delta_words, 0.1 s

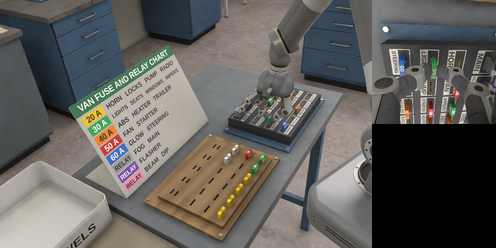R 222 741 1047, -9 99 6, -82 -10 57, 1, tips 0 -14 174, 30 96 176, 0 11 177, -30 95 177. Camera 799, -5 58 81, 100 9 0

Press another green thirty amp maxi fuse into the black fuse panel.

R down 10 tipaway 0 close 1t500532481i500500500m500451464r500500499
